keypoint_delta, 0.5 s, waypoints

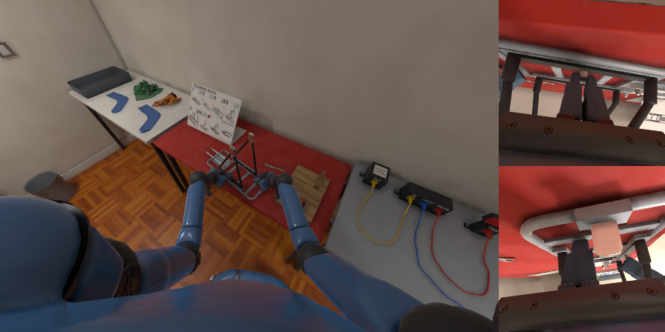R 39 780 514, -52 71 48, -68 0 -73, 0. L -110 766 535, 53 67 53, -71 1 70, 9. Base. Camera 805, 0 78 62, 100 0 0

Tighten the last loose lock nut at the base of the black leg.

R499506501504503502498502495 L481501530551501441526501445 B500500500
